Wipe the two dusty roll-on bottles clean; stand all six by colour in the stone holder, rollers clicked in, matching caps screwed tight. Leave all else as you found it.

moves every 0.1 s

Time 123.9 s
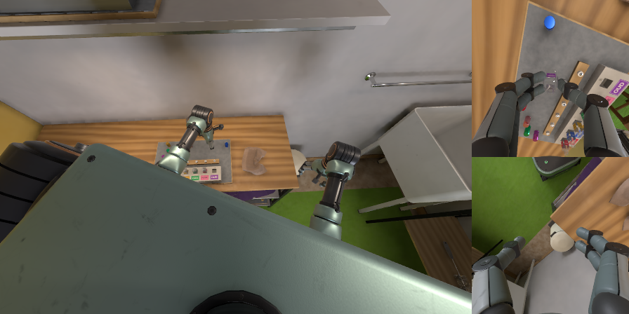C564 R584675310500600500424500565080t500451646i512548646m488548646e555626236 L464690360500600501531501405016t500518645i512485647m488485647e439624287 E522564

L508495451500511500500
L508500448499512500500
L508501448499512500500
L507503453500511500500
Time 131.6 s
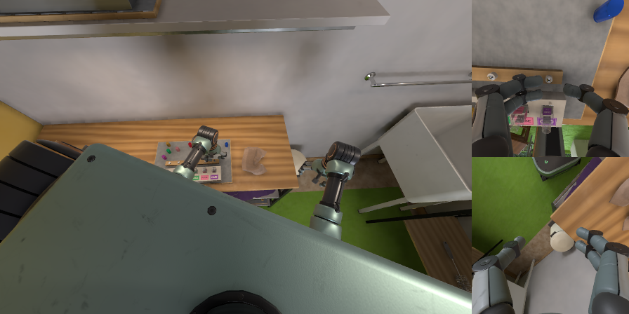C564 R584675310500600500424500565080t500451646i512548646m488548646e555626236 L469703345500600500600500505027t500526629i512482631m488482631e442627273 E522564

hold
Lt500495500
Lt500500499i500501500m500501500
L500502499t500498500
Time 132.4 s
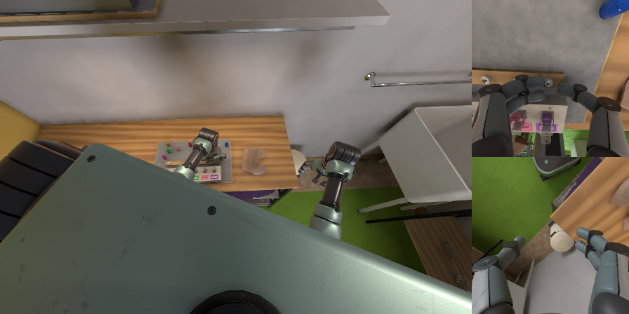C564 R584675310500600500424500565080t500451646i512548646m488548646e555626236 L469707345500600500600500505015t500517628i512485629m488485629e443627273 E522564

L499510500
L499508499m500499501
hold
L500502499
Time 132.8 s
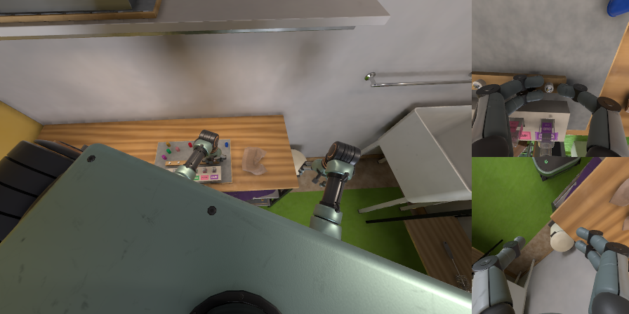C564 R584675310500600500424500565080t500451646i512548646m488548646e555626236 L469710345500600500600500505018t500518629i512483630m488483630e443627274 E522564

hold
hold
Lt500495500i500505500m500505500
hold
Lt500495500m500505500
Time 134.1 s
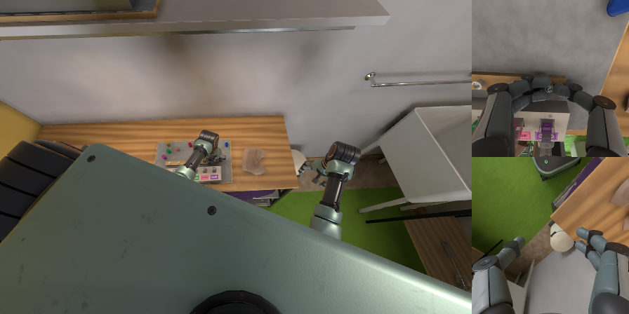C564 R584675310500600500424500565080t500451646i512548646m488548646e555626236 L469710345500600500600500505003t500512629i512492630m488491630e443627274 E522564

Lt500498499i500500499
Li500501500
hold
hold
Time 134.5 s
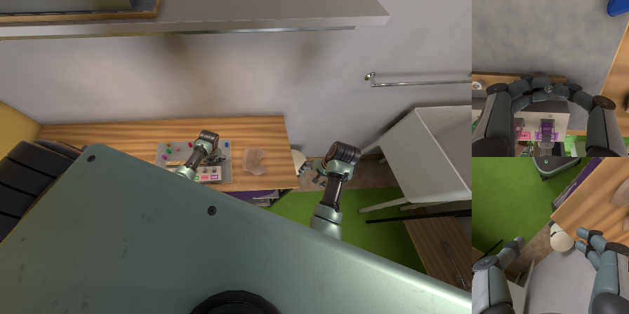C564 R584675310500600500424500565080t500451646i512548646m488548646e555626236 L469710345500600500600500505003t500512629i512492630m488491630e443627274 E522564

L500493499
L500485499500502500500
L500475500500512500500
L500468500500525500500
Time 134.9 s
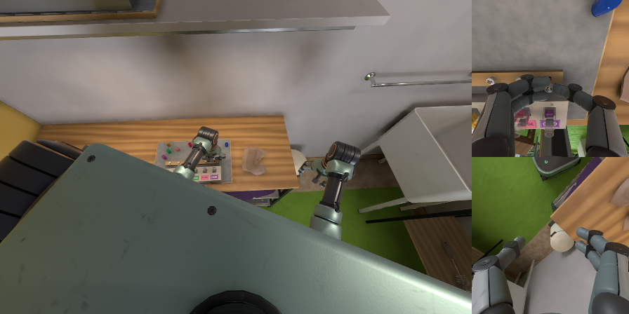C564 R584675310500600500424500565080t500451646i512548646m488548646e555626236 L469702345500600500600500493003t500512629i512492630m488491630e442627273 E522564

L500467498500540500500t500498499
L500472495500549500500m500502499
L500478488500553500500i500502499
L500484480499556500500
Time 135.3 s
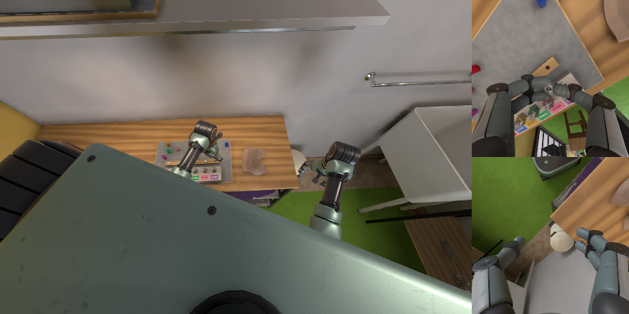C564 R584675310500600500424500565080t500451646i512548646m488548646e555626236 L469690342500600500570500429003t500512629i512492630m488491630e440628269 E522564

L500493470499555500500
L501499466500553500500
L500508472500539500500
L501515481500525500500
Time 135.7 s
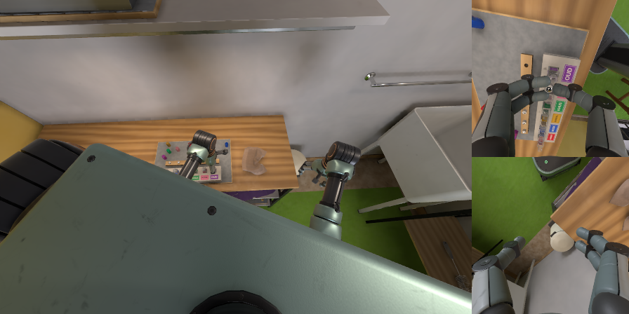C564 R584675310500600500424500565080t500451646i512548646m488548646e555626237 L469691330500600500512500401003t500512629i512492630m488491630e439628258 E522564

L500516492500512500500
L500513497
L500508500
hold
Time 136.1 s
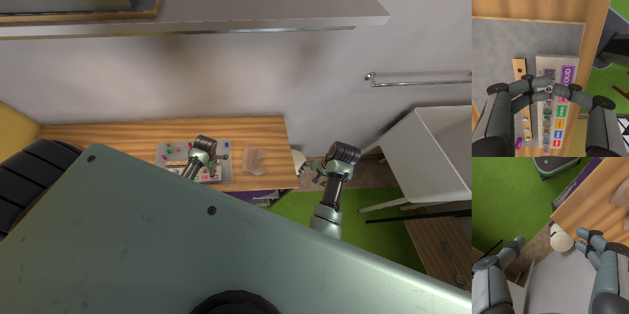C564 R584675310500600500424500565080t500451646i512548646m488548646e555626236 L469695329500600500505500400003t500511629i512492630m488491630e440628255 E522564

hold
hold
hold
Lt500500499i500499500m500499500
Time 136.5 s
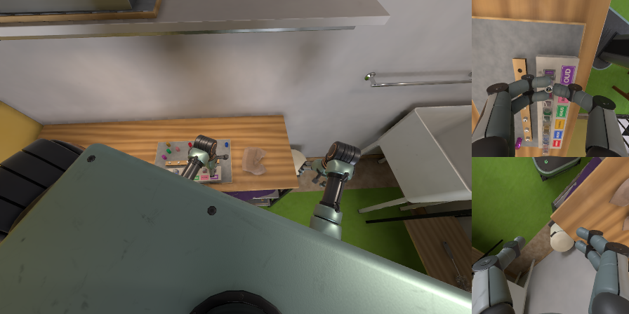C564 R584675310500600500424500565080t500451646i512548646m488548646e555626236 L469695329500600500505500400003t500511629i512492630m488491630e440628256 E522564

Lt500504500i500494500m500495500
Lt500506500i500491500m500492500
Lt500506501i500491501
hold
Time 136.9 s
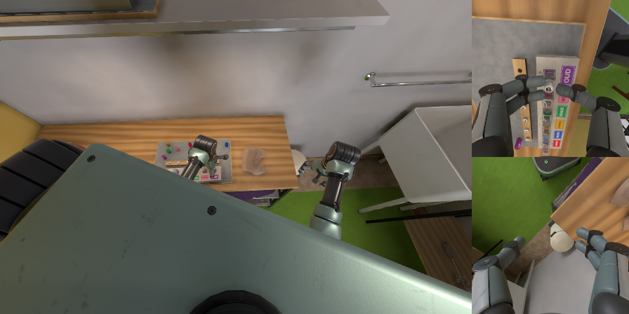C564 R584675310500600500424500565080t500451646i512548646m488548646e555626236 L469695329500600500505500400016t500517629i512484631m488484630e440628256 E522564

Li500498500
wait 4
L500500500
L500499500
L500495499
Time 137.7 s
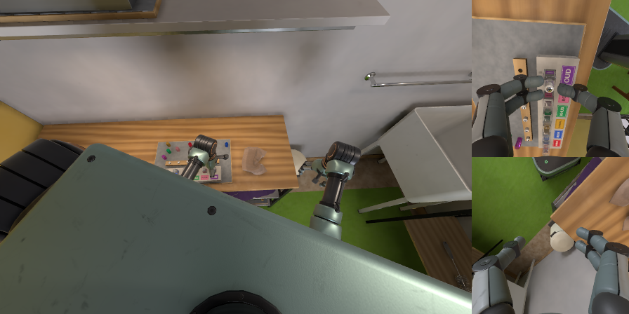C564 R584675310500600500424500565080t500451646i512548646m488548646e555626236 L470695329500600500505500400018t500518630i512483630m488483630e440628256 E522564

L499492498
L500494492
L500499487
L500503489
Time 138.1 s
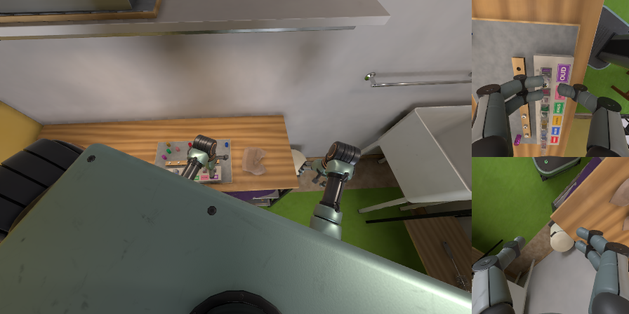C564 R584675310500600500424500565080t500451646i512548646m488548646e555626236 L470693326500600500505500400018t500518630i512483630m488483630e440628253 E522564

L500505495
L500507499
L500509499
L499510499m500499501
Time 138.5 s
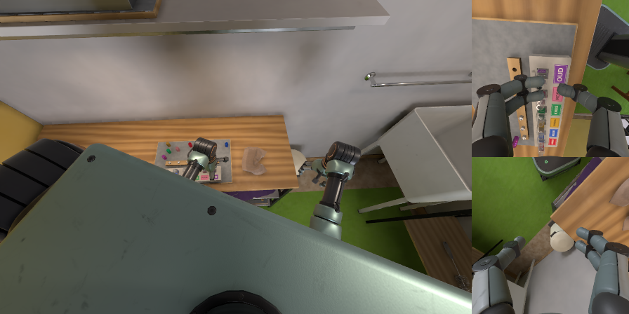C564 R584675310500600500424500565080t500451646i512548646m488548646e555626236 L470694325500600500505500400017t500518630i512484629m488484629e440627252 E522564

L499513498
L499516498i500497503m500497504
L499518497i500496505
Lm500494508
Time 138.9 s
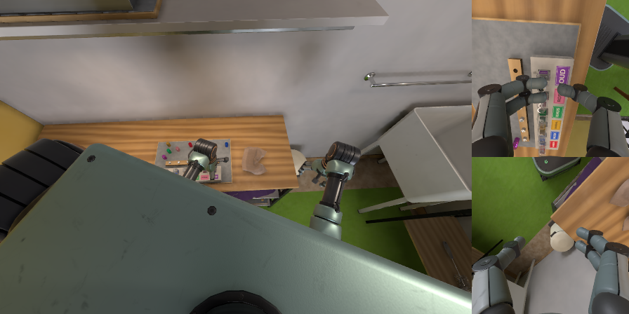C564 R584675310500600500424499565080t500451646i512548646m488548646e555626237 L470696327501600502505502400014t500518630i512487626m488488625e440628253 E522564

Li500493508m500491510
Li500491509m500490511
Li500490510m500488512
Li500489511m500487513
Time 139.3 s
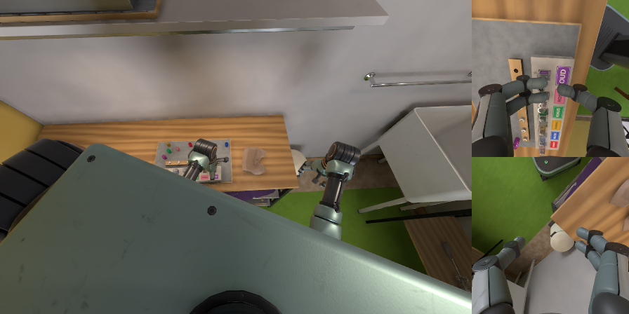C564 R584675310500600500424499565080t500451646i512548646m488548646e555626237 L470696327501600503505503400013t500518630i512488626m488488625e440628253 E522564

Li500488511m500486513
L498515496i500487511m500485513
L498505496i500486511m500484513
L498494498496498500500i500486510m500483512
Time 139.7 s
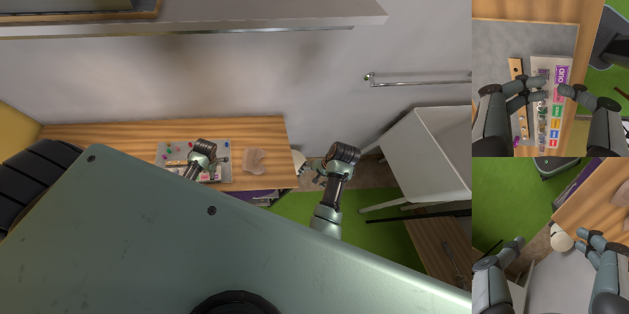C564 R584675310500600500424499565080t500451646i512548646m488548646e555626237 L470694326500600502505502400017t500518630i512483632m488485631e440627252 E522564

L495485506497485500500m500485509
L491480514498470500500
L487484519499458500500i500504496m500504496
L485493520500450500500i500509493m500511492
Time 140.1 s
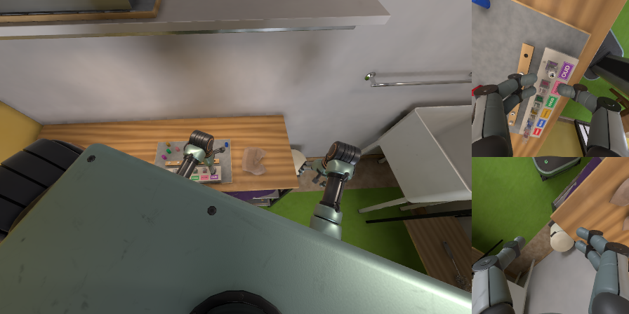C564 R584675310500600500424500565080t500451646i512548646m488548646e555626236 L466687330500600500542500409029t500518630i512474638m488471639e436628256 E522564

L484500522500446500500i500509493m500511492
L485501523500446500500m500507495
L485502523500446500500
L485507521500449500500
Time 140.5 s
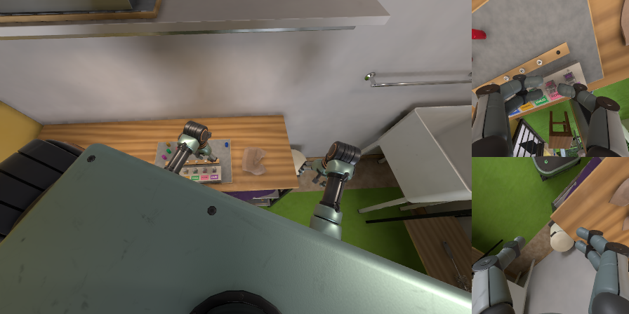C564 R584675310500600500424500565080t500451646i512548646m488548646e555626236 L460687340500600500594500466019t500518630i512482631m488482631e429627266 E522564

L489522515500462500500
L494536508500477500500
L497536503501489500500
L499527501
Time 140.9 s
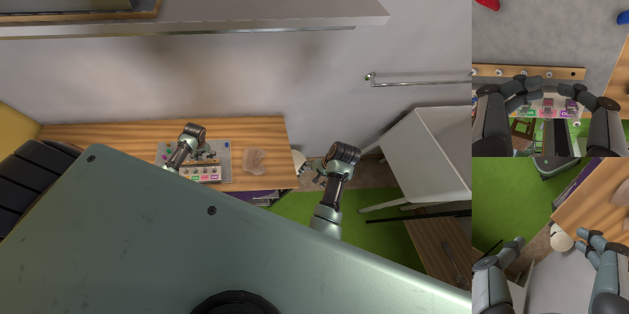C564 R584675310500600500424500565080t500451646i512548646m488548646e555626236 L457697344500600499600500504019t500518630i512482631m488483631e430626271 E522564

L500515499
L500506498
L500501499500500500500
hold
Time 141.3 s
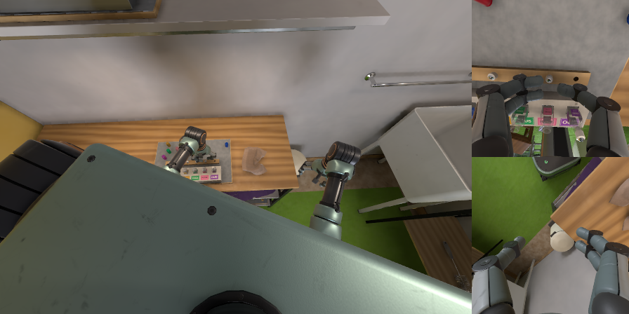C564 R584675310500600500424500565080t500451646i512548646m488548646e555626236 L457703345500600500600500506019t500518630i512482631m488483631e431626272 E522564

hold
hold
hold
L500507499
L500513499
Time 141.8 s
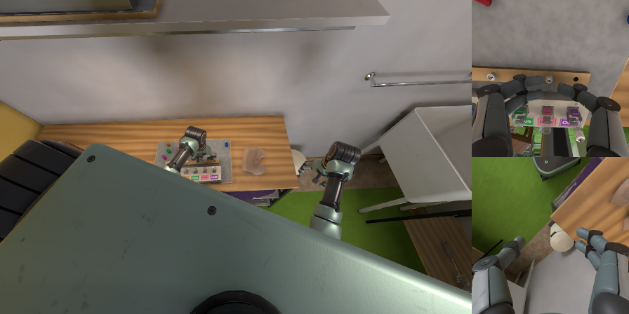C564 R584675310500600500424500565080t500451646i512548646m488548646e555626236 L457704345500600500600500506019t500518630i512482631m488483631e431626272 E522564

L500515499
L500514499
L500511500
L500508499
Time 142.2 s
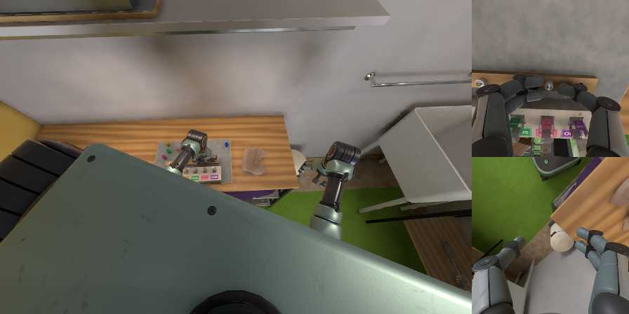C564 R584675310500600500424500565080t500451646i512548646m488548646e555626236 L457709345500600500600500506019t500518630i512482631m488483631e433627273 E522564

L500505499
hold
hold
Lt500496500i500505500m500505500
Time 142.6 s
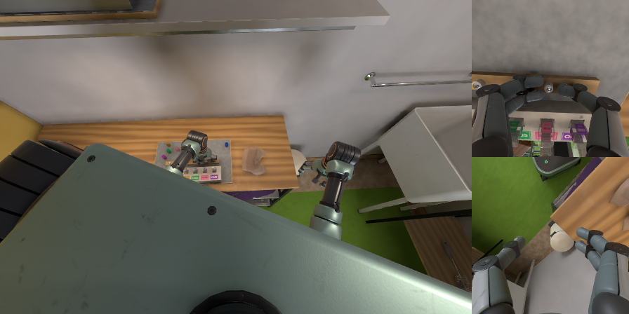C564 R584675310500600500424500565080t500451646i512548646m488548646e555626236 L457710345500600500600500506019t500518630i512483631m488483631e433627273 E522564

hold
Li500505500m500505500
Lt500496500i500505500m500505500
Li500505500m500505500
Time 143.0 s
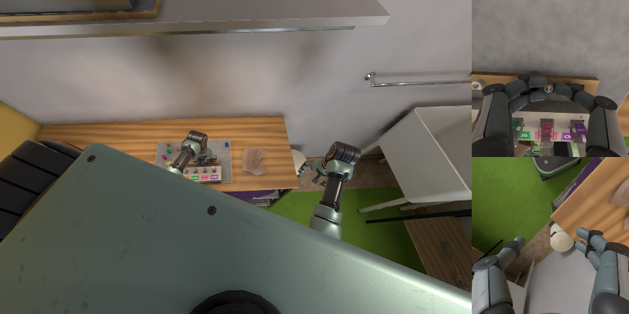C564 R584675310500600500424500565080t500451646i512548646m488548646e555626236 L457710345500600500600500506008t500514630i512488631m488489631e433627273 E522564

Lt500496500i500505500m500505500
Lt500496500i500505500m500505500
Lt500501500i500502500m500503500
Lt500499499i500501499m500501499
